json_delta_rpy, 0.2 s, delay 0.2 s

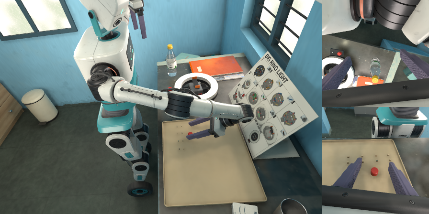R 383 -273 49, -79 22 -58, 28 96 0, 70. L 184 223 342, 0 0 -100, -35 93 0, 128. Base. Camera 294 -822 789, -4 70 -71, 99 -6 -11

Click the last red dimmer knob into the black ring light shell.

{"right": {"position": {"x": -0.3, "y": -0.1, "z": 6.3}, "rotation": {"roll": -3.8, "pitch": -12.4, "yaw": 0.4}}}
